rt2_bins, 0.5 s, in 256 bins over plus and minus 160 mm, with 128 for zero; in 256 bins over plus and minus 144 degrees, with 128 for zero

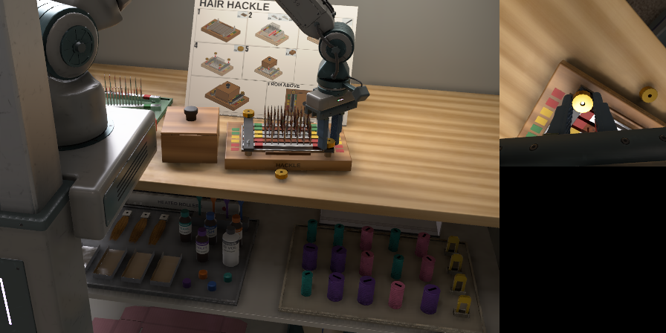R 395 -446 66, 0 0 -100, -73 68 0, 26. Base. Camera -883 -465 716, 86 13 -49, 16 -99 2

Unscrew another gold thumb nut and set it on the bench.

0 128 128 128 128 128 131 160 128 128 128
